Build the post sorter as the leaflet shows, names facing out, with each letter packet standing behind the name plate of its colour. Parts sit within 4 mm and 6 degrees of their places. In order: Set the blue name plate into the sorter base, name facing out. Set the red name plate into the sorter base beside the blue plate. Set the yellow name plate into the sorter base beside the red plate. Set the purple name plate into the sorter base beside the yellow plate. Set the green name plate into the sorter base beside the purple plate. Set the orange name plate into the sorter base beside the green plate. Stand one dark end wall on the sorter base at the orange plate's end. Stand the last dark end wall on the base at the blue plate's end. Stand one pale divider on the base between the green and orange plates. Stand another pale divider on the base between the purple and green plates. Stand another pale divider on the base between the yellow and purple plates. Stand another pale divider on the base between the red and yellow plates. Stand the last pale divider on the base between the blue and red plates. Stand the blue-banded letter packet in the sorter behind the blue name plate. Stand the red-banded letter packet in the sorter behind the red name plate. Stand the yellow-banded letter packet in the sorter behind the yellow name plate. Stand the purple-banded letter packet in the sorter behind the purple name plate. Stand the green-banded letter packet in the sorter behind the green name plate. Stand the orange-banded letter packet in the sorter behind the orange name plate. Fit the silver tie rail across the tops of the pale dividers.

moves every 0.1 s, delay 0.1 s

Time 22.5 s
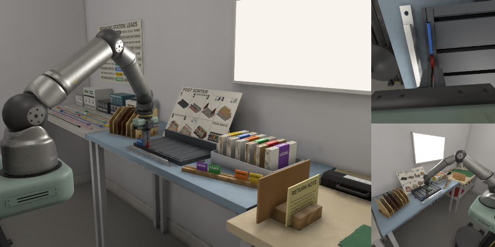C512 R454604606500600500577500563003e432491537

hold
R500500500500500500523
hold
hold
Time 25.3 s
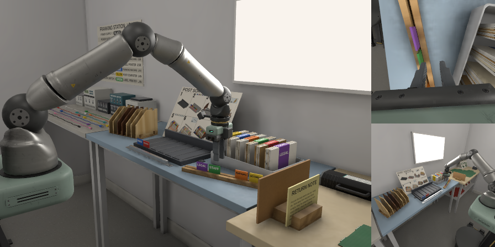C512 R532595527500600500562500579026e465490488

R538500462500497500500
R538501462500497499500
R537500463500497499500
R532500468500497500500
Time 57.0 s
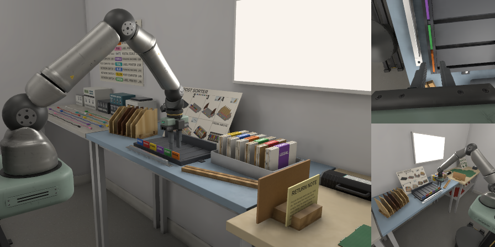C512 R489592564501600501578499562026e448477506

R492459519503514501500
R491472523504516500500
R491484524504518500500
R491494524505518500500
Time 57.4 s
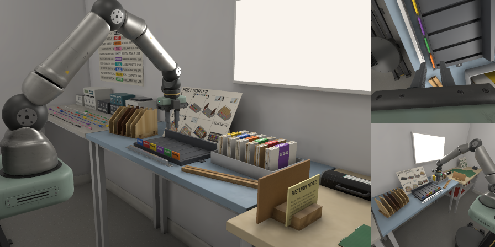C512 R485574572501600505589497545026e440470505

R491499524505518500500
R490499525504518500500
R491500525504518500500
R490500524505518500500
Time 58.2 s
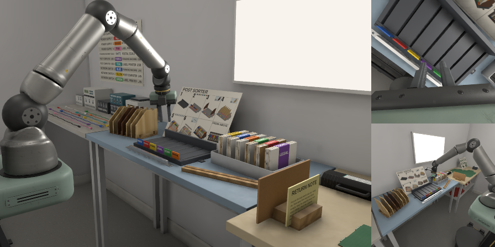C512 R477572594507598517599495488026e432470515

R491500524504518500500
R491500524505518500500
R491499523505518500500
R491499522504517500500
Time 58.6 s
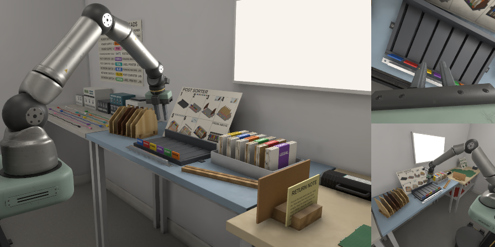C512 R473572604513597521592497461026e427472522

R492500520504515500500
R495500514503511500500
R497500508502506500500
R499500504
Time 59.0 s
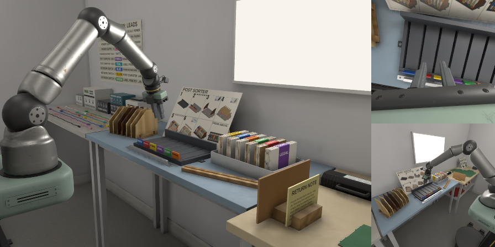C512 R469572613517596523580500441026e422474528

hold
hold
hold
B500502500
B500509500
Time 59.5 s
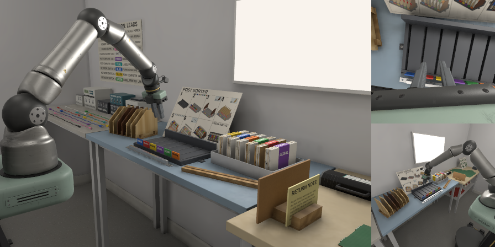C512 R469572614518596524579500439026e421474529

B500520500
R499500501 B499531500
B498541500
B499549500
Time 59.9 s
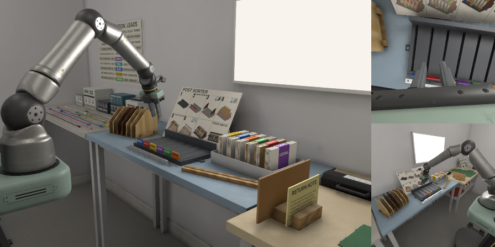C512 R464572620518596524579500439026e416474535

B499555500
B498559500
B498563500
B498564500
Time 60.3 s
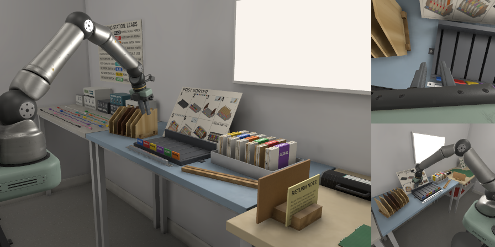C512 R449572639518596524579500439026e401474554

B498564499
B498561499
B498557500
B499551500
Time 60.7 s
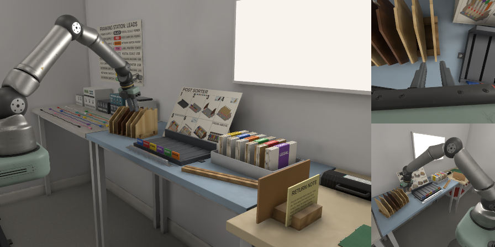C512 R431572661518596523579500439026e383474576

B499544500
B498535500
B499525500
B500515500
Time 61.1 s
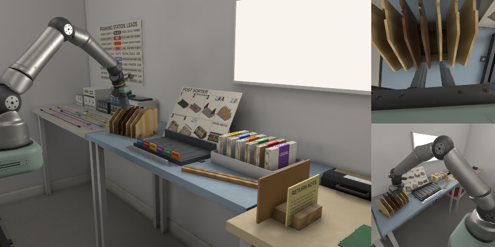C512 R418572676518596523579500439026e370474592

hold
hold
hold
hold
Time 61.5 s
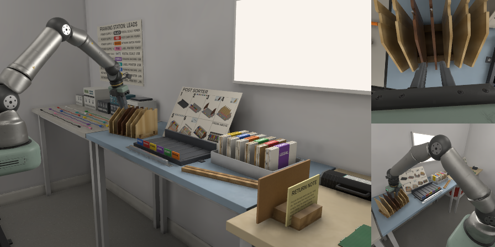C512 R416572679518596524579500439026e368474594

hold
hold
R506503507
R512507515
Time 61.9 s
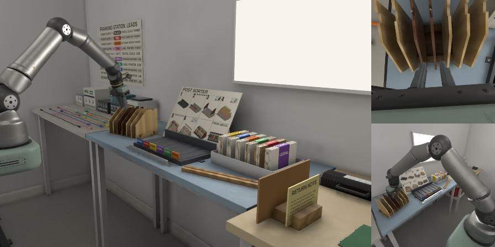C512 R416572680518596524579500439026e368474594

R519512522
R522512526
R519510522500499500500
R513507515
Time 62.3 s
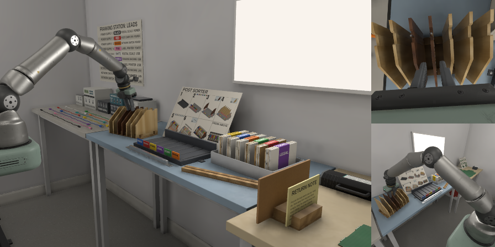C512 R425577690518596523579500439026e373485602

R506504507
R502504502
hold
hold
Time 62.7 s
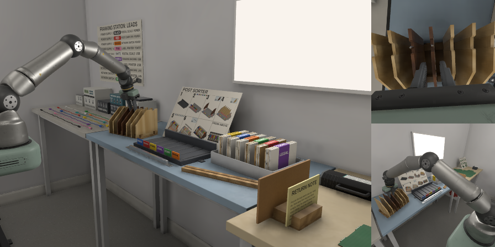C512 R427579692517596523580500440026e376490605

hold
R500500500500500500474
hold
hold
hold
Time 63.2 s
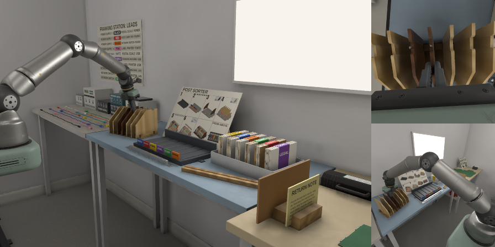C512 R427579692518596523580500440005e376490605

hold
hold
R499494500
R499487500
R500480501
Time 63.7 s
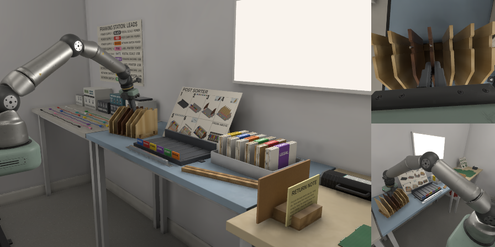C512 R427577692518596523580500440005e375490605

R500475501
R500464499
R501453499
R501447498
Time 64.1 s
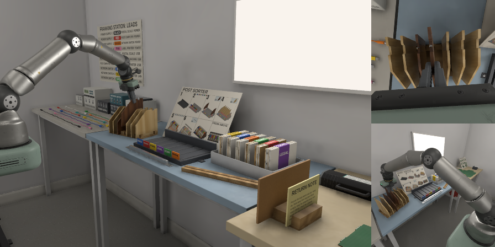C512 R427563692518596524580500440005e374486602

R503447496
R509452488500501500500
R516462478
R523475467501502500500
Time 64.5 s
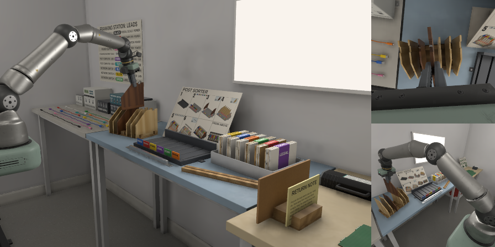C512 R430541688518596523579500439005e373481598

R528486459501503500500
R530494456500503499500
R531499456
R531500455500502500500
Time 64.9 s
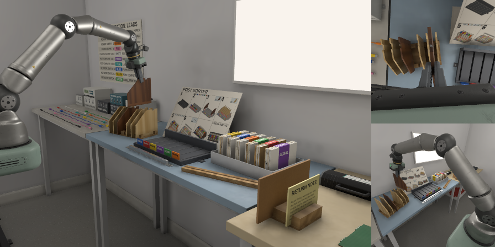C512 R442536670520595524577500436005e375472587

R532500454500503500500
R531500455500503500500
R531500455500503500500
R532500455500503499500
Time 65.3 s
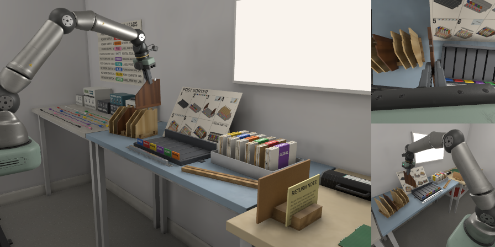C512 R456536650520595523575500433005e379467576

R531500455500503499500
R531500455
R532500454500502500500
R532500455500503500500
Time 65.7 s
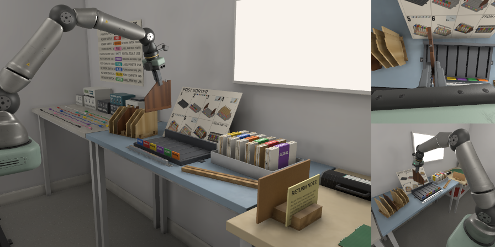C512 R471536629522595523572500431005e383466567

R531500455500503499500
R531500455501503499500
R531499455501503500500
R531500455500503500500
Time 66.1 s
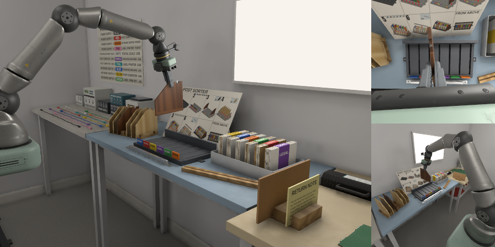C512 R485536609524595522569500427005e389467560

R532501455
R531505455500502499500
R531510456500503499500
R529518460500503499500
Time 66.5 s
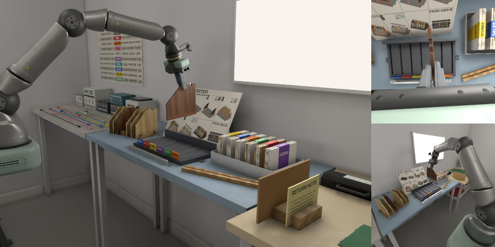C512 R499537589525594522566500425005e397472552

R527528465501502500500
R522539474501502500500
R517547482
R511550491
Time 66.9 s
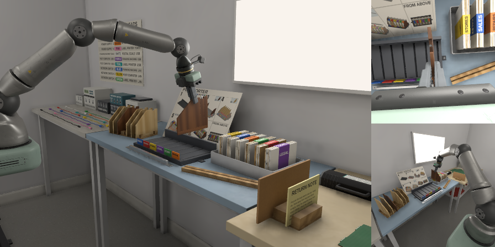C512 R510552575525594522564501423005e406480546

R506548496
R503537500
R501524501
R500511501
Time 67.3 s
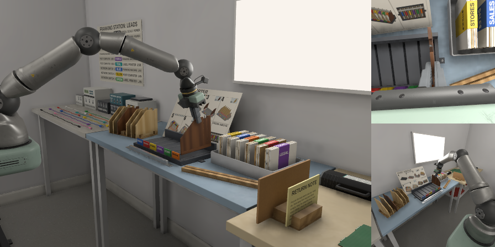C512 R513571573526594522564500423005e412488546

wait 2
R500500500
hold
R502500501
R503500502
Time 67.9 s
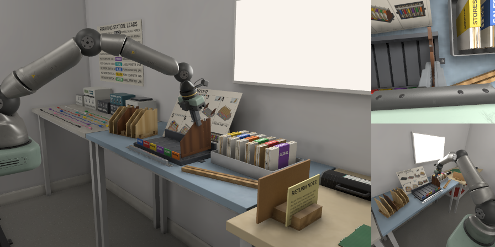C512 R513572573526594522564500423005e413489546

R502501501
R500501500
R500503500
R500504500
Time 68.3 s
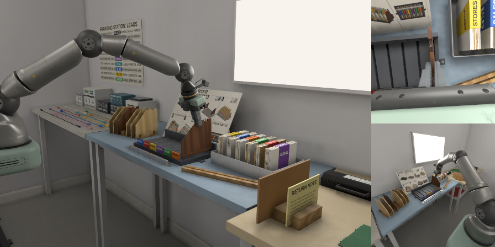C512 R513573574526594521564500423005e413490546

R500505500
R500506500
R501506500
R501505501499500500500
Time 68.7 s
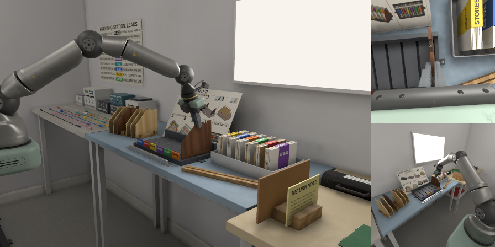C512 R513575574526594522564500423005e414491546

R501505502499500501500
R501506502499500502500
R502506502499499502500
R502504502499499502500
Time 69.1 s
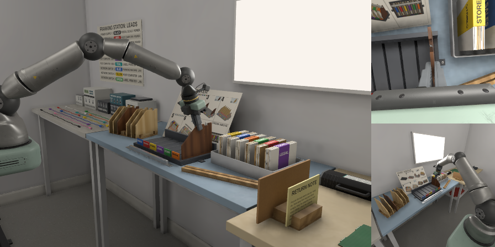C512 R514578574525595519563500423005e415493548

R501503501
hold
hold
R500501501500500500510
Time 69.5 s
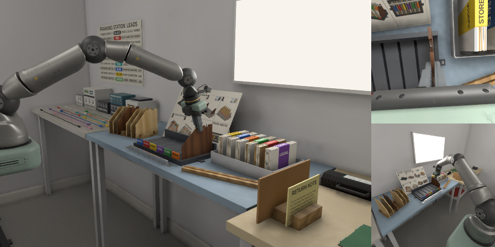C512 R514579575523596519563500423005e416495548

R500501501500500500508
hold
hold
hold
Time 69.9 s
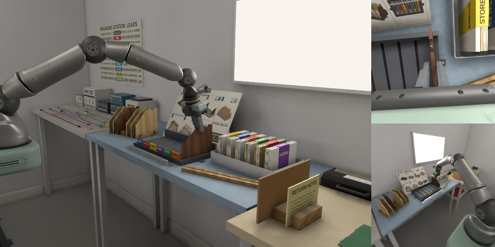C512 R514579575523596518563500423013e416496548

R500499500
R500495500
R500486500
R499478501
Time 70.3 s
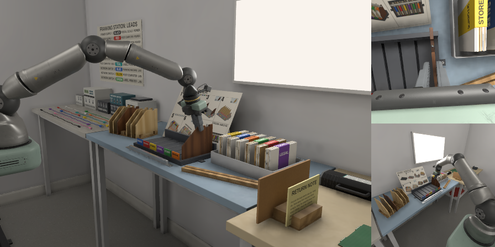C512 R514577575523596519563500423013e416495548

R496473503500499500500
R491475509
R482485519500499500500
R473495528500498500513
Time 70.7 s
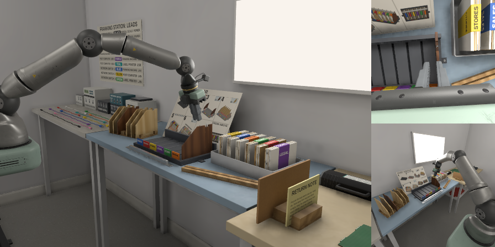C512 R511567578523596519564500423013e413490549

R467498534500498500500
R464499537500498500500
R464500539500498501500
R464500539500498501500
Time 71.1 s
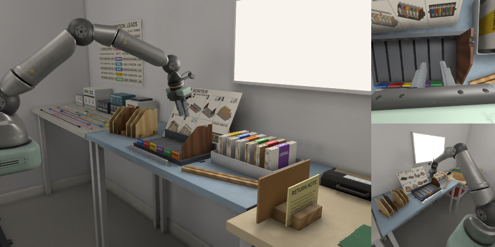C512 R496566593522595520567500425026e404479555

R463500538500497500500
R462500538500497500500
R464500538500498500500
R464500538500498500500
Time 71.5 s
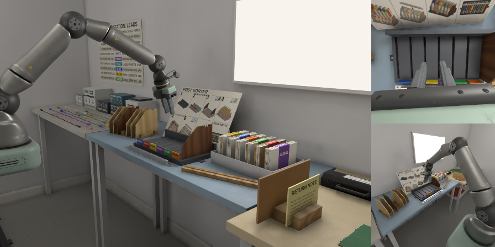C512 R480566611522595520569500428026e394473562

R463499538500497501500
R463500538500497501500
R464500539500498500500
R463500539500498500500
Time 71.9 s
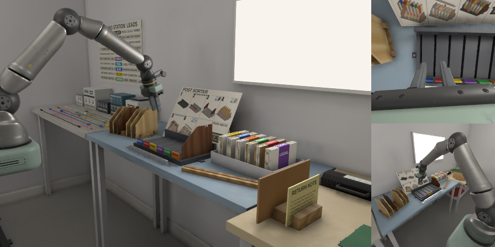C512 R463566628520596521572500431026e386469568

R463500538500498500500
R464500538500497500500
R463500538
R463500538500498501500
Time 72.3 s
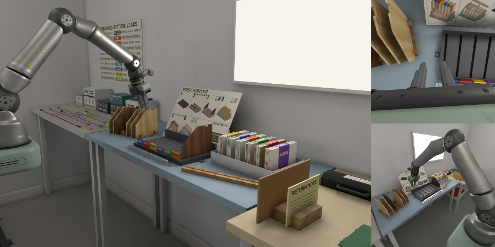C512 R447566645520596522575500433026e378467576

R463500538500497500500
R464500538500497500500
R464499539500498500500
R464500538500498500500
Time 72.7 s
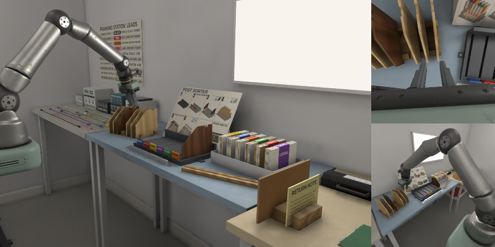C512 R430566662519596522577500436026e371468584

R463501538500497500500
R465502536
R470505532501498500500
R478510524
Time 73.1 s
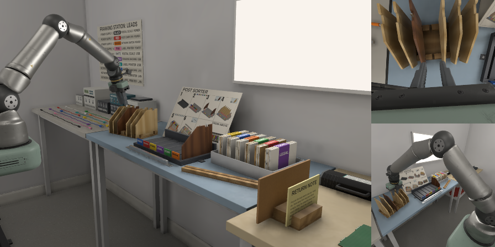C512 R414566679518596523579500439026e365471593

R488514513
R495514505
R498508502
hold
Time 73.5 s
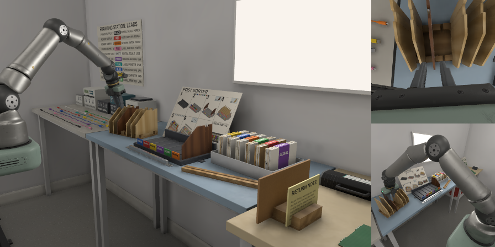C512 R409572684518596523579500439026e363475598

hold
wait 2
R506503507
R512507515
R517511522
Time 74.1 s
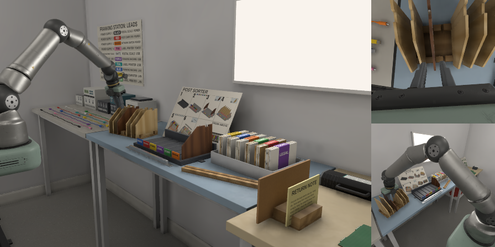C512 R410572685518595524580500439026e364476599

R520511526500499500500
R518510523
R513508516500500500500
R506504508
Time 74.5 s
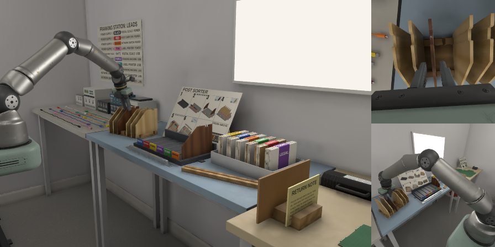C512 R418577696517596523580500440026e369489607

R502503502
R500501500
hold
R500500500500500500474
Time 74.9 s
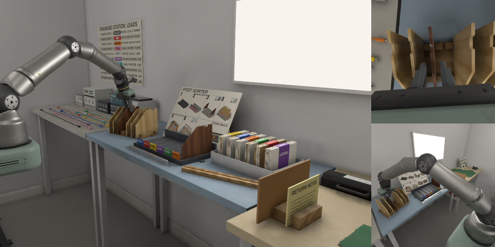C512 R420579698518596523580500440026e371492608

hold
hold
hold
hold
